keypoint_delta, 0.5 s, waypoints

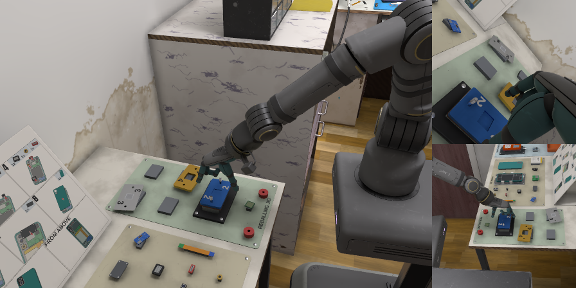R -25 595 633, 0 100 0, -94 0 33, 58, tips 13 -9 104, 13 86 105, 5 36 63. Base. Camera 660, -3 60 80, 100 4 0

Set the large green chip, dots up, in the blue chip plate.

R569500483465500506531499493t500523487i501477486m500500500 B500500500
